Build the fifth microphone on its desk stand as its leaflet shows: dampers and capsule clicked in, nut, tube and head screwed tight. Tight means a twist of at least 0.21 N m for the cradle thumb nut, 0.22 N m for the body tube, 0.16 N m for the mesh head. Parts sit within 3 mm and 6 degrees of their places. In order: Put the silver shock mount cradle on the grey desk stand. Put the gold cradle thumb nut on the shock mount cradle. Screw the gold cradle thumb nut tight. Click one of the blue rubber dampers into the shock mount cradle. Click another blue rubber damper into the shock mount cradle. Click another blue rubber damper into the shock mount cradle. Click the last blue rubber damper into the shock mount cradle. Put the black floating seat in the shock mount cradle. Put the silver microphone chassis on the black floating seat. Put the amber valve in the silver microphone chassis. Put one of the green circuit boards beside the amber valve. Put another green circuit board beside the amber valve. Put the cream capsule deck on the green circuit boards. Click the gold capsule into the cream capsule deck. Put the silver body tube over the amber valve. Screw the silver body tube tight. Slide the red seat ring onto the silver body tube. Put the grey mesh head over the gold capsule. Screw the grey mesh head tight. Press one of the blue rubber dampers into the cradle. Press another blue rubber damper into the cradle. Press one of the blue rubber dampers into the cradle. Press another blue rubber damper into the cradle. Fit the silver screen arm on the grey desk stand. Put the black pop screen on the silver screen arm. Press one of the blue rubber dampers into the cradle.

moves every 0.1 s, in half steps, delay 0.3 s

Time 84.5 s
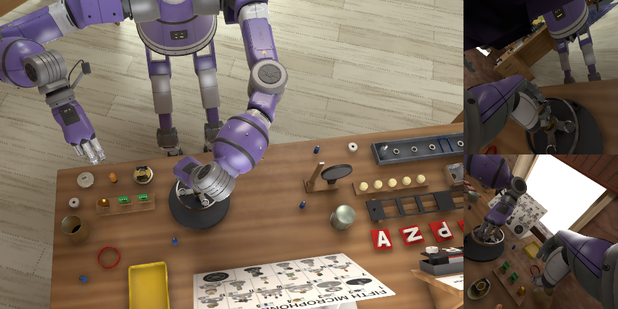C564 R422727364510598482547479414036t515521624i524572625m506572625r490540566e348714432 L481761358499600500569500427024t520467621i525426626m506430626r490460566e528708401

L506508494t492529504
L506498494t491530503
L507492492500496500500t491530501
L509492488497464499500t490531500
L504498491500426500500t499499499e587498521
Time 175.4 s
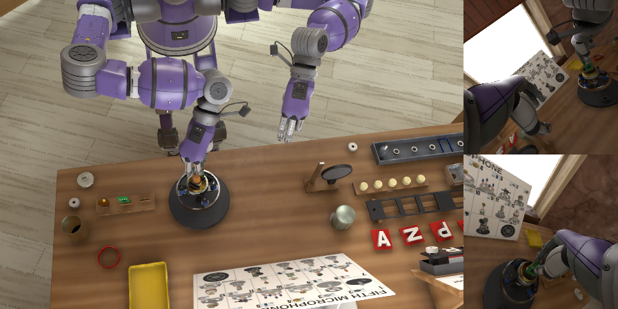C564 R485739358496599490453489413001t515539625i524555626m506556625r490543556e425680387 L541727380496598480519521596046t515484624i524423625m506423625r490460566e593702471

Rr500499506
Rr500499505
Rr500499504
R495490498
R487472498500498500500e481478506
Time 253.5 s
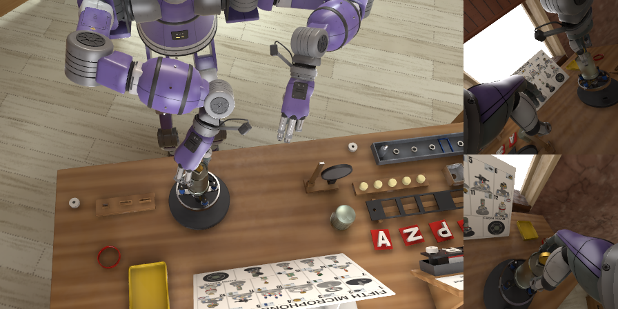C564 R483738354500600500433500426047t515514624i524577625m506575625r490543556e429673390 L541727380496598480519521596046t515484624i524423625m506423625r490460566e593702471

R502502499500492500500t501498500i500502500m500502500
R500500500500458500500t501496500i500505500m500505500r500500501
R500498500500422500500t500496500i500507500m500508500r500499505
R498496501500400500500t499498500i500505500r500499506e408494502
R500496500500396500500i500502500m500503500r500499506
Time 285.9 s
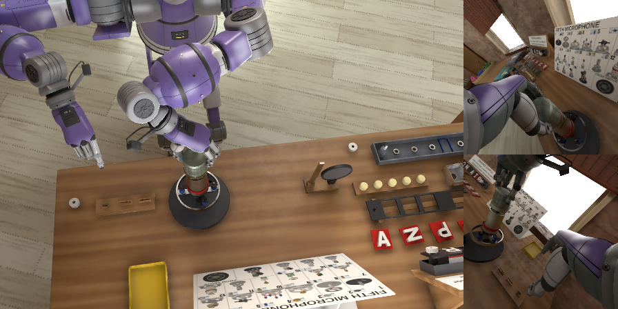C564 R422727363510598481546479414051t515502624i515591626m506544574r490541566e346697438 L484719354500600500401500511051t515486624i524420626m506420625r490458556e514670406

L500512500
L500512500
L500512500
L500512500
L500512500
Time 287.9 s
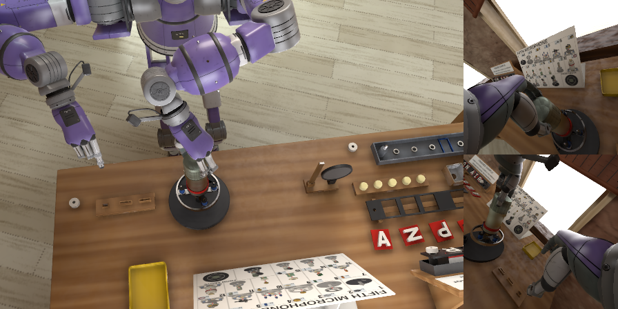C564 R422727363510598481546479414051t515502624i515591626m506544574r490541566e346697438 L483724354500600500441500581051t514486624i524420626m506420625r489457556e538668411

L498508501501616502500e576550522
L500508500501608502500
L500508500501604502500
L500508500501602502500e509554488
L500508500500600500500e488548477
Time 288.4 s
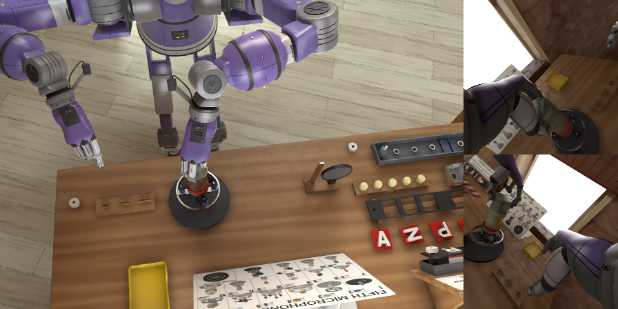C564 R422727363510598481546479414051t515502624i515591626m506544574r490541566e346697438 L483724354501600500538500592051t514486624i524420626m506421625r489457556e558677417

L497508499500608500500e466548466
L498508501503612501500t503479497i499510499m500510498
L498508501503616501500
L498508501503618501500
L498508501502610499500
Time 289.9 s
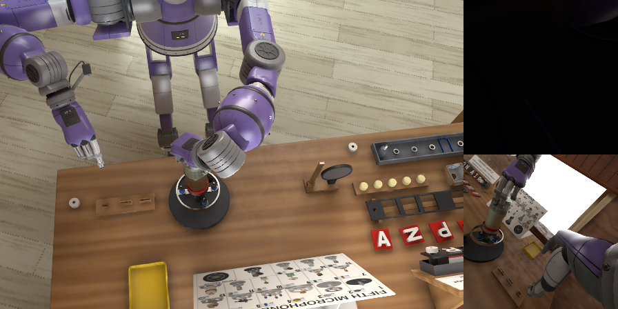C564 R422727363510598481546479414051t515502624i515591626m506544574r490541566e346697438 L483724354500600499573500431051t516487624i524421626m506421625r489457556e523690401

hold
L500500500
hold
hold
hold
hold
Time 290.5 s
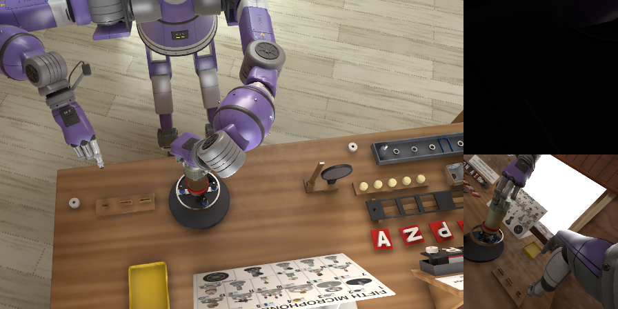C564 R422727363510598481546479414051t515502624i515591626m506544574r490541566e346697438 L483724354500600499573500432051t515487624i524421626m506421625r489457556e523690401

L498504501t500488499i500505500m500505499
L498508501502500499500t500499500i500501500m500501500
Lt500501500i500499500m500499500
L500508500t500501500i500498500m500498500
Lt500501500i500497500m500497500
L500502500500492500500t500501500i500497500m500497500
L500500500500458500500t500504500i500495500m500494500r500501503e566506507
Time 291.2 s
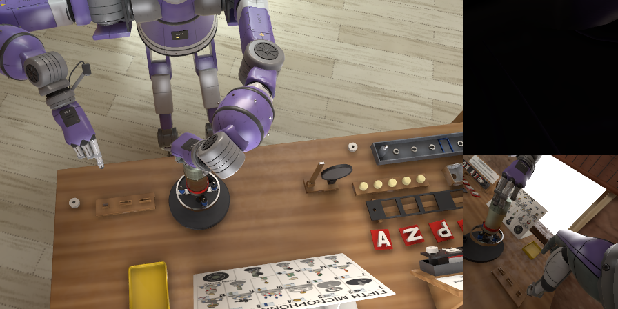C564 R422727363510598481546479414051t515502624i515591626m506544574r490541566e346697438 L483725354500600500573500432054t515489624i524420626m506421625r489457556e522691401

L500500500500424500500r501502506
L503498501501398502500m500497500r501503507e633506535
L500498500499386503500t501500500r500501506
L500496500499384503500t500499500
L500496500499386503500r500500502e583466548
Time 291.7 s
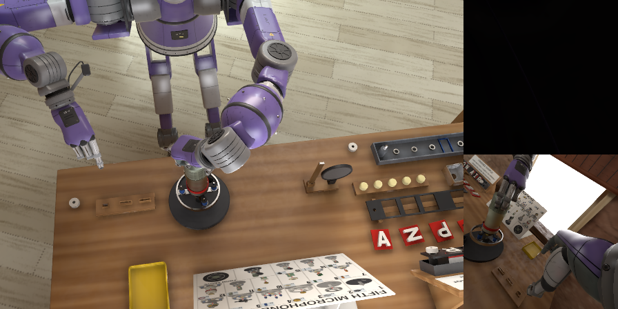C564 R421727363510598481546479414051t515502624i515591626m506544574r490541566e346696438 L483725354501600500588499453064t515493624i524415626m506414625r490458559e534692403

L500498500499392503500r500500502
L500498500497396504500
L498498501498400501500
L500498500498398501500e486438512
L497498499498396501500
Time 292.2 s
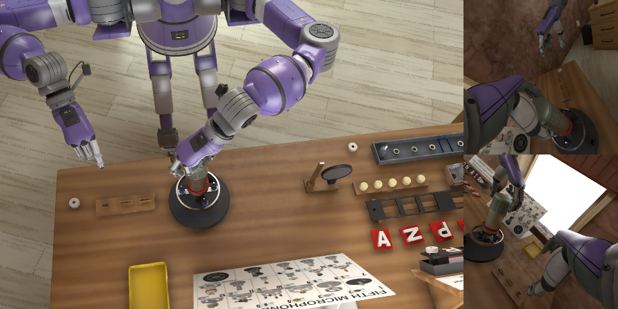C564 R422727363510598481546479414051t515502624i515591626m506544574r490541566e346697438 L483725354502600501587498549064t515493624i524414626m506414625r490460565e558686414

L500498500498390501500e444444489
L500498500500386500500
L502498499500380500500e406460474
L501500497500378500500
L500498500499378498500e384482472
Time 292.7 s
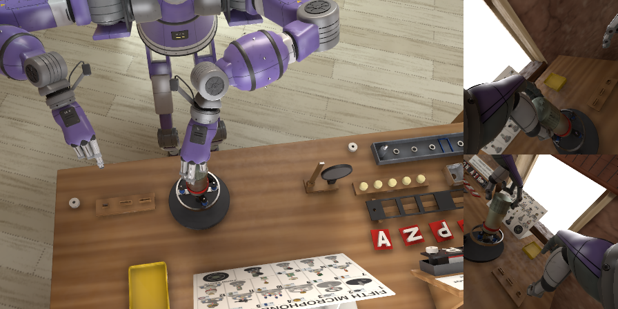C564 R422727363510598481546479414051t515502624i515591626m506544574r490541566e346697438 L483725354500600500504500600064t515493624i524414626m506414625r490459566e549670415

L499500503501378497500
L499498503501378497500
L498500501502380499500e404550470
L498500501502412499500
hold
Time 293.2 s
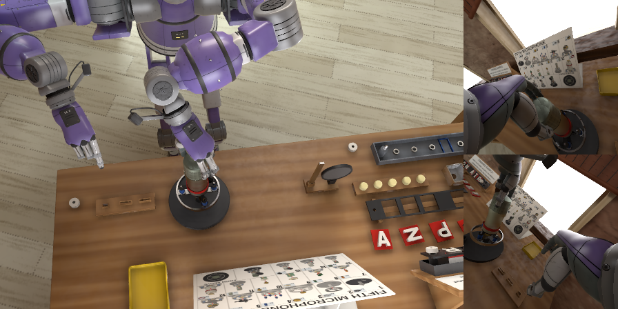C564 R422727363510598481546479414051t515502624i515591626m506544574r490541566e346696438 L484724354499600499421500561064t515493624i524414626m506414625r490459566e528666409

L499500503502490499500
hold
hold
L500502500
hold
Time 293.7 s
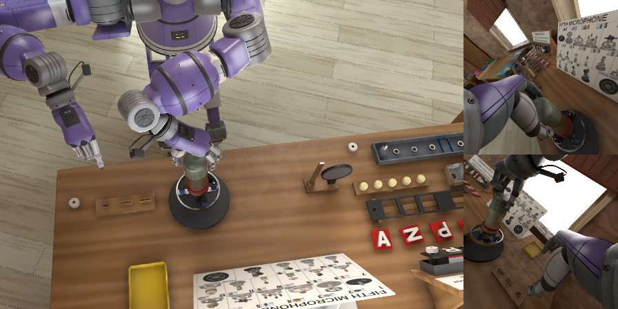C564 R422727363510598481546479414051t515502624i515591626m506544574r490541566e346697438 L484724354500600500400500504064t515493624i524414626m506414625r490459566e513673405

hold
Lt500499500m500501500
Lt500495500i500504500m500505500
hold
Lt500495500m500505500
L501500497500502500500t500496500i500505500m500505500
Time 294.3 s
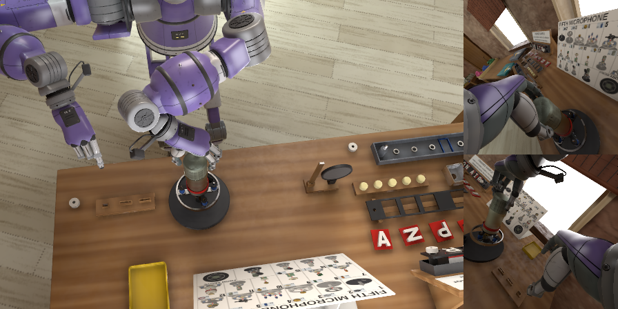C564 R422727363510598481546479414051t515502624i515591626m506544574r490541566e346697438 L484724354500600500400500504062t515492624i524415626m506415625r490459566e513674405

Lt500496500m500505500
Lt500501500i500505500m501500500
L500500500500508500500t500493499i499502499m500503499r500500499
L499504498498548501500t501485498i499505499m500506498r500500497e539480508
L501506497500592500500t501478497i499508499m500510498e571460521
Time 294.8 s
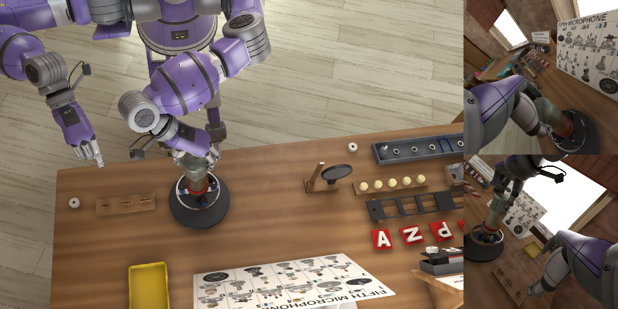C564 R422727363510598481546479414051t515502624i515591626m506544574r490541566e346697438 L484724354500600500400500505053t515488625i524420626m506421626r490459566e513674405

L502506499500614500500i499509499r500500497
L500506500501620502500t501479497i499511499m500511498r500500497
L499504498501622502500i499510499
L499506498500620500500r500500497
L500506500500620500500e602530529
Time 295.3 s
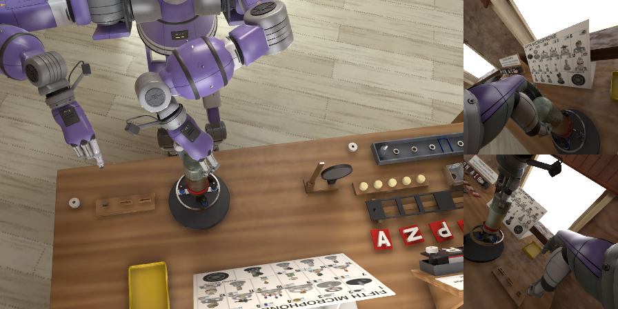C564 R422727363510598481546479414051t515502624i515591626m506544574r490541566e346697438 L484725354500600500423500563051t515486624i524420625m506421625r490459563e525668408

L500506500501618502500r500499497
L500506500501614502500
L501506497501610502500e556550515
L499506498501602502500r500499498
L499506498500600500500
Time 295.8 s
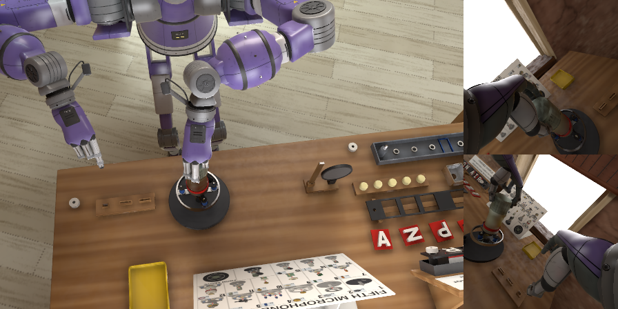C564 R422727363510598481546479414051t515502624i515591626m506544574r490541566e346697438 L483725354501600500518500598051t515487624i524421625m506421625r490459558e552673415

L501506497501598502500e492550481
L501506497503602501500
L500506500503608501500
L500506500502616499500
L500506500502618499500e393516449
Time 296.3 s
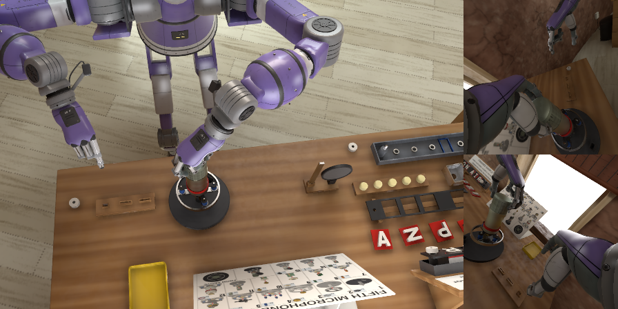C564 R422728363510598481546479414051t515502624i515591626m506544574r490541566e346697438 L484725354501600499588500548051t516487624i524421625m506421625r490458556e558685415

L498506501503610501500
L498506501502598499500t499479497r500499500
L500506500502578499500
L498504501502542499500
hold
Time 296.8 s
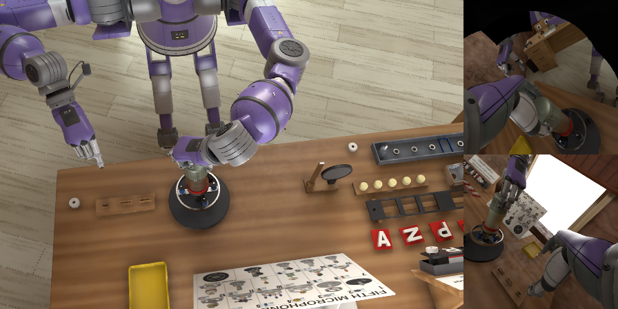C564 R422727363510598481546479414051t515502624i515591626m506544574r490541566e346697438 L483725354499600499584500446051t516487624i524421625m506421625r490457556e531691402

L501506502501502497500
hold
hold
hold
hold
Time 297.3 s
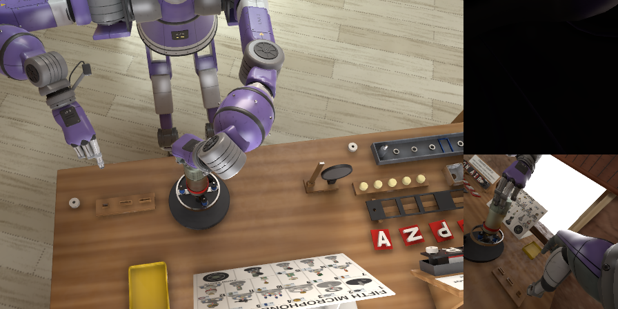C564 R422727363510598481546479414051t515502624i515591626m506544574r490541566e346697438 L483725354500600499573500431051t515487624i524421625m506421625r490457556e522690401

hold
L500500500500500500500
hold
hold
hold
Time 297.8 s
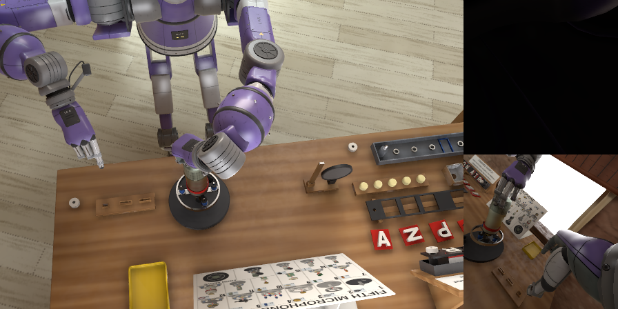C564 R422727363510598481546479414051t515502624i515591626m506544574r490541566e346697438 L483725354500600499573500431051t515487624i524421625m506421625r490457556e522690401

L499504498t499481497i500508499m500509498
L499506498502500499500t499491499i500504500m500504499
L500506500502498499500t500501500i499500500m500499500
Lt500501500i499499500
Lt500501500i500498500m500498500
L499502498500492500500t500501500i500497500m500498500
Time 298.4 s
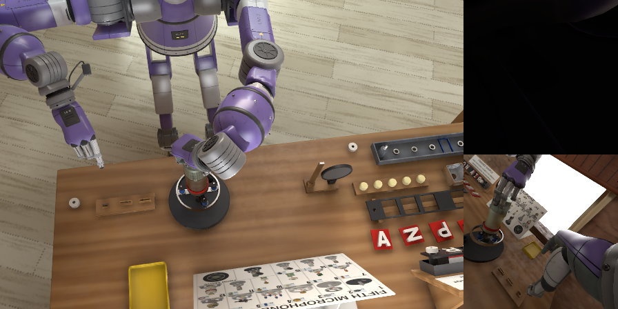C564 R422727363510598481546479414051t515502624i515591626m506544574r490541566e346697438 L483725354500600499573500431052t515487624i524421625m506421625r490457556e522690401

L499500498500460500500t500503500i500496500m500496500
L500500500500424500500t500505500i500495500m500495500r500502504
L503498501500398500500t500503500i500497500r500501505e632510533
L503498501500386500500r500501505
L500498500499384503500r500501505e606482549
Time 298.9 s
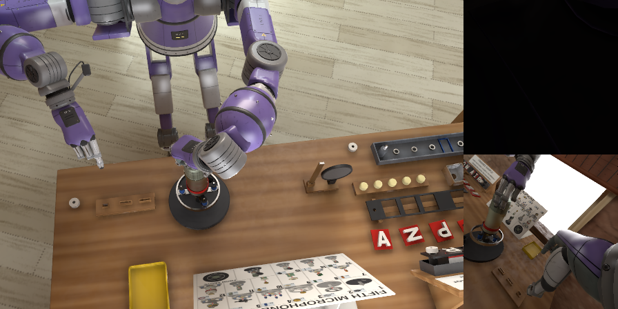C564 R421728363510598481546479414051t515502624i515591626m506544574r490541566e346697438 L483725354501600499580499440058t515490624i524417625m506418625r490457556e527692401

L500498500499382503500r500501504
L500496500499386503500m501500500r500501504e556444545
L498496501499394503500
L498498501497398504500
L500500500498398501500e484436513
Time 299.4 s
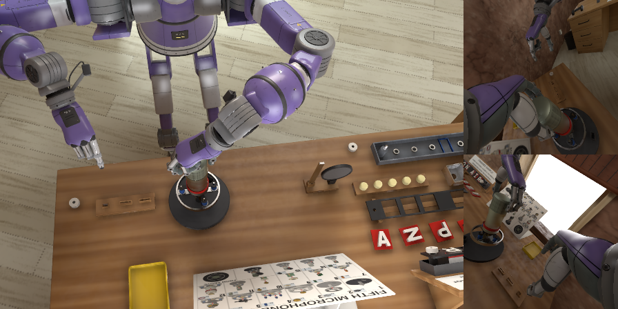C564 R422728363510598481546479414051t515502624i515591626m506544574r490541566e346697438 L484725353502600500595498533064t515493624i524414625m506414625r490459564e555689412

L502498499498396501500
L499498498500390500500
L499498498500384500500e421450480
L501498497500382500500
L502498499499380498500e394472473
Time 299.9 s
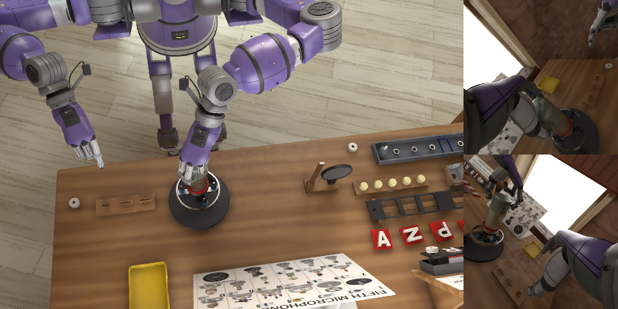C564 R422728363510598481546479414051t515502624i515591626m506544574r490541566e346697438 L484725354500600501531499595064t515493624i524414625m507414625r490459566e555674417

L501500502501378497500
L499498503501378497500e387504473
L497498504502378499500
L496498502502382499500e404550470
L499502503502418499500
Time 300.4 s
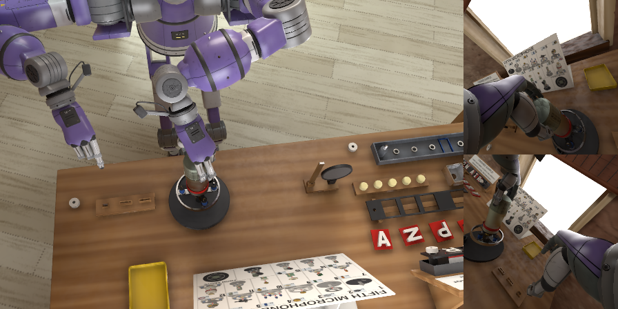C564 R422727363510598481546479414051t515502624i515591626m506544574r490541566e346697438 L484725353499600500426499567064t515493624i524414625m507414625r490459566e527666409

L499502503502462499500
hold
L499500503
hold
hold
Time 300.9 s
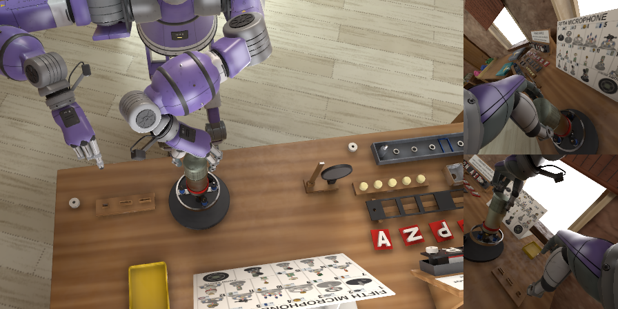C564 R422728363510598481546479414051t515502624i515591626m506544574r490541566e346697438 L484724353499600500400499504064t515493624i524414625m507414625r490459566e514673405

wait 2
Lt500495500i500505500m500504500
Lm500505500
L500500500500502500500t500495500i500505500m500505500
Lt500496500i500505500m500505500
L502498499t500496500i500505500m500505500
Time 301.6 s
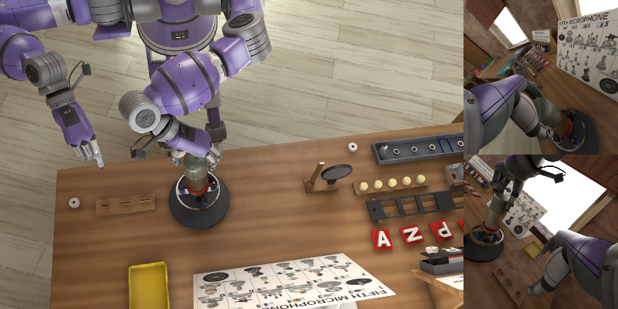C564 R422727363510598481546479414051t515502624i515591626m506544574r490541566e346697438 L484724354499600500400499504062t515492624i524415625m507415625r490459566e513673405

Lt500501500i500501500m499500500
L499498498t500492500i500502500m500502500r500500499
L499500498500510500500t501484498i499506499m500506498r500500497e507506496
L499502498500548500500t501478497i499509499m500510498e536482508
L502506499500592500500t501480497i499510499r500500497e571458521
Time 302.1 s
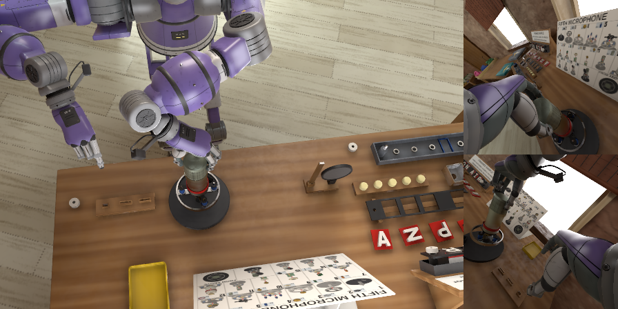C564 R422727363510598481546479414051t515502624i515591626m506544574r490541566e346697438 L484724354499600500400499505054t515489624i524421625m506420625r490459566e514673405

L501506502500616500500t501479497i499511499m500511498r500500497
L501506502500618500500
L501506497500620500500r500500497
L499506498500620500500
L500506500501622502500r500499497e605530529
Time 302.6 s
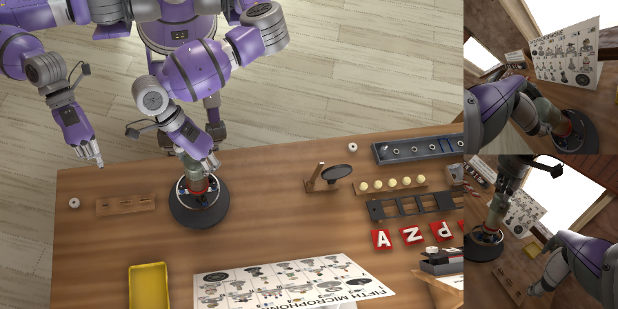C564 R422727363510598481546478414051t515502624i515591626m506544574r490541566e346697438 L484725354500600500417500556051t515487624i524421625m506420625r490459562e526668408

L500506500501620502500
L502506499500614500500
L501506497500606500500r500499498
L501506497501604502500
L501506497501602502500e511550492
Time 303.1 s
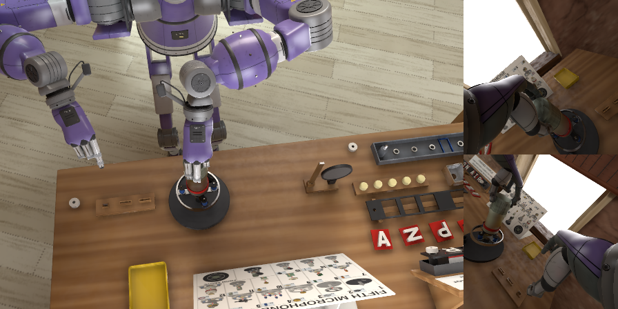C564 R422727363510598481546479414051t515502624i515591626m506544574r490541566e346697438 L483725354500600501509499600051t515487625i523422625m506421625r490459558e552673415

L501506497501602502500
L501506497503606501500e466546466
L501506497503610501500
L500506500501614502500t499478496r500499500
L498506501503616501500
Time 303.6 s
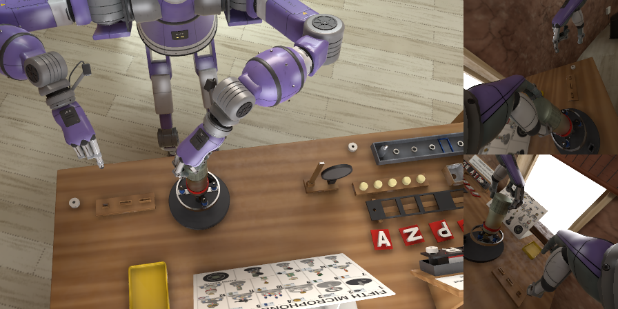C564 R422727363510598481546479414051t515502624i515591626m506544574r490541566e346697438 L483725354501600500584499554051t516487625i524422625m506421625r490458556e558685415

L498506501502608499500e376498456
L498506501502600499500
L500506500502574499500
L498506501502540499500
hold
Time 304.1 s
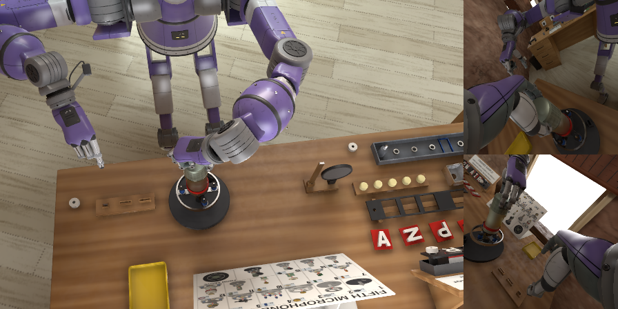C564 R422727363510598481546479414051t515502624i515591626m506544574r490541566e346696438 L483725354500600499591500459051t516486624i524421626m506421625r490457556e536692403

hold
L500506500
hold
hold
L500500500500500500500
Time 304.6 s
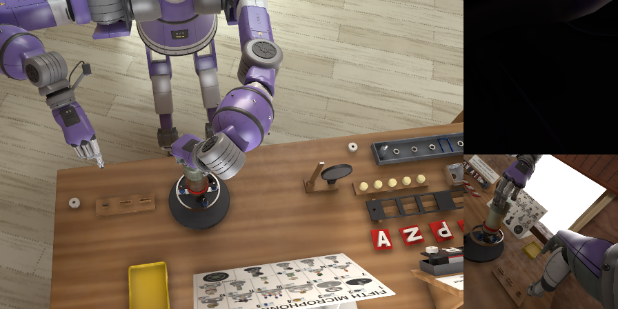C564 R422727363510598481546479414051t515502624i515591626m506544574r490541566e346696438 L484725354500600499572500431051t515486624i524421626m506421625r490457556e522690401

Lt498479497
hold
hold
L500500500
hold
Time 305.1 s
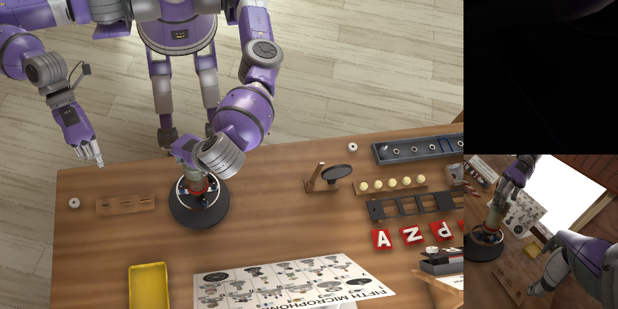C564 R422727363510598481546479414051t515502624i515591626m506544574r490541566e346696438 L483725354500600499572499431051t515487624i524421626m506420625r490457556e522690401

hold
Lt501479497
Lt501485498i500507499m500508499
L500504500t500496500i500502500m500502500
L499506498502498499500t500501500i500499500m500499500
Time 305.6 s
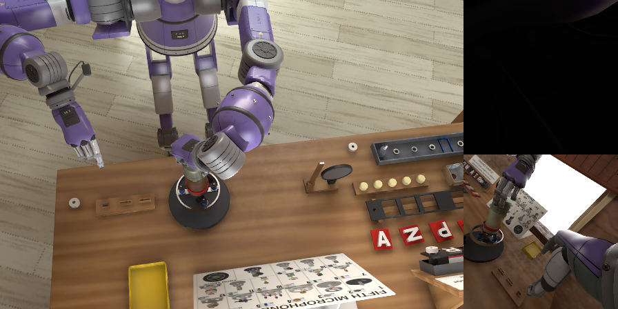C564 R422727363510598481546479414051t515502624i515591626m506544574r490541566e346696438 L483724354500600499572500431051t514487624i524422626m506420625r490457556e522690401

L499506498t500501500i499499500m500499500
Lt500501500i499498500m500498500
Lt500502500i500497500m500498500
L500502500500492500500t500505500i500493500m500494500r500501502
L500500500500460500500m500496500r500502506
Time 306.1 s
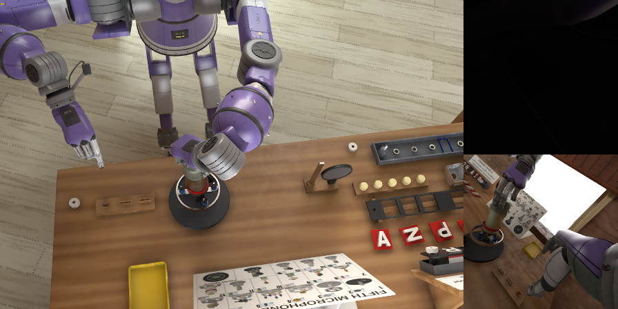C564 R422727363510598481546479414051t515502624i515591626m506544574r490541566e346696438 L483725354500600500573500432055t514489625i524420626m507419625r490457556e521690401

L502500499500426500500t501502500i500497500r500503507
L504498500501404502500r500502506e629512532
L502498499499390503500r500501504
L498498501499384503500r500500503e612488551
L498498501499380503500
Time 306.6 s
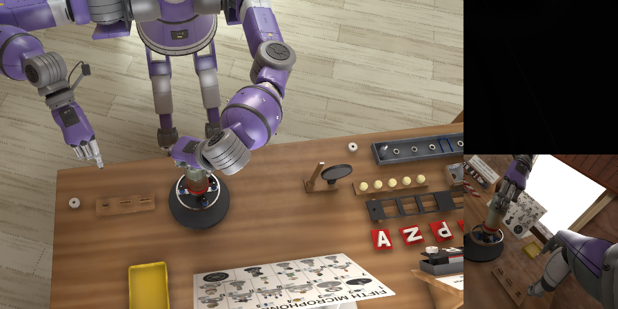C564 R422727363510598481546479414051t515502624i515591626m506544574r490541566e346696438 L483726353501600500588499452065t514493625i524413626m507414625r490459561e533692402

L498496501499386503500e560444547
L500496500497396504500
L500498500499400503500
L500498500498398501500e487434514
L498498501498400501500
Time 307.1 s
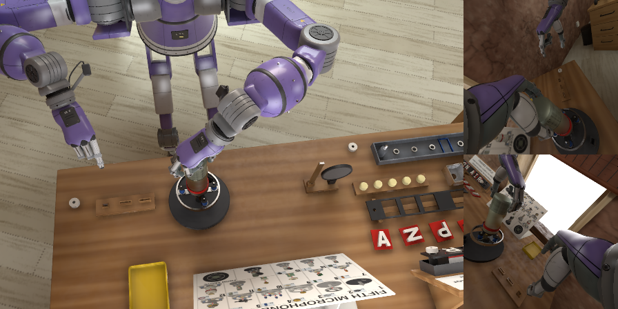C564 R422727363510598481546479414051t515502624i515591626m506544574r490541566e346696438 L483725353501600501583499556064t515493625i524414626m507414625r490460566e559683416

L499498498498394501500
L499500498500388500500e425454479
L499498498500382500500
L500498500499378498500e392466473
L501498502501378497500
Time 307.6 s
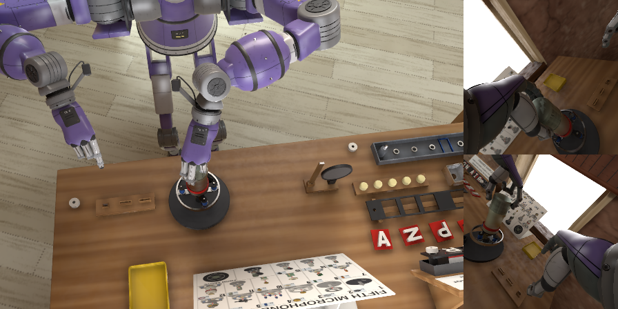C564 R422727363510598481546479414051t515502624i515591626m506544574r490541566e346696438 L484725354500600500516500599064t515493625i524414626m507414625r490460566e553672416

L500498500501380497500
L499500503502378499500e388516474
L498500501502380499500e398544471
L497498504502410499500e432552476
L498504505502454499500
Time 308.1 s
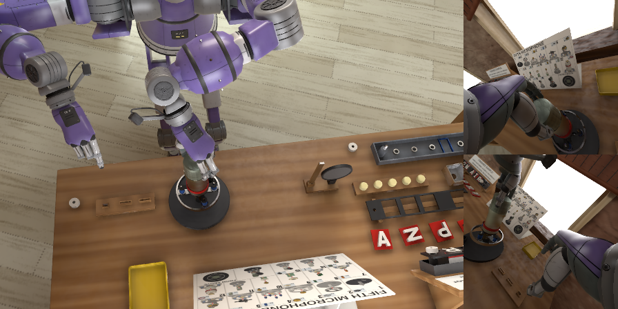C564 R422727363510598481546479414051t515502624i515591626m506544574r490541566e346696438 L484724353500600499422500562064t515493625i524414626m507414625r490460566e528666409

hold
L501500502
hold
hold
hold
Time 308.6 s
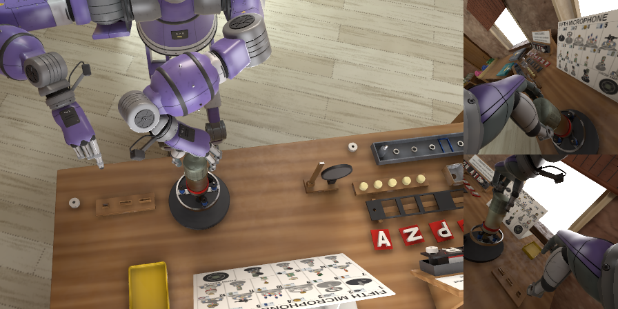C564 R422727363510598481546479414051t515502624i515591626m506544574r490541566e346696438 L484725354500600500400500504064t515493625i524414626m507414625r490460566e514674405

Lm500501500
Lt500496500i500504500m500505500
hold
Lt500496500i500504500m500505500
Lt500496500i500505500m500505500
L502500499500502500500t500496500m500505500
Lt500501500i500505500m500500499
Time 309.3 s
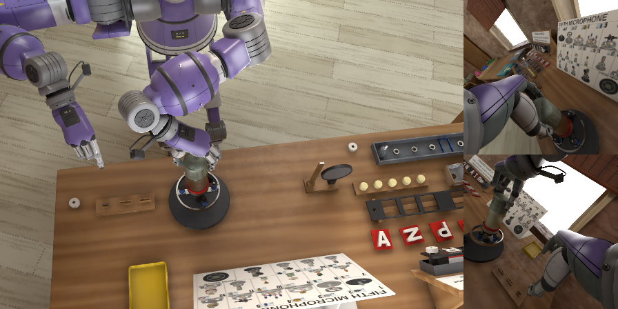C564 R422727363510598481546479414051t515502624i515591626m506544574r490541566e346696438 L484724354500600500400500505056t515489625i524418626m507419626r490460566e514674405

Li500505500m500499500
L500502500500508500500t500497500i500501500m500502500
L499504498500548500500t501488499i500504499m500507499r500500498e536482508
L499508498500592500500t501480498i499508499m499510498r500500497e566456521
L500506500500616500500t501479497i499510498m499511497e593464524
L501506502500620500500t501478497i499510499m500511498r500500497
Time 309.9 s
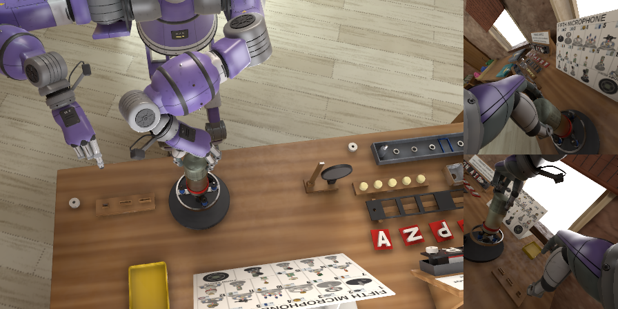C564 R422727363510598481546479414051t515502624i515591626m506544574r490541566e346696438 L484724354500600500400500507054t515490625i524422626m507420626r490460566e514673405

L500506500501618502500r500500497
L500504500503622501500
L500504500502620499500t500478497r500499497e603528530
L502506499500618500500
L502506499501612502500
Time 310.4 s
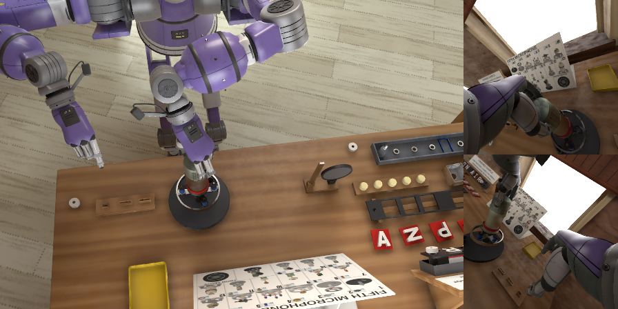C564 R422727363510598481546479414051t515502624i515591626m506544574r490541566e346696438 L484725353500600500447500585051t516488624i524423625m506422625r490460561e537668411

L502506499501604502500r500499498e553548514
L502506499501600502500
L504506498501598502500
L503506496501598502500r500499498e496554484
L501506497503602501500
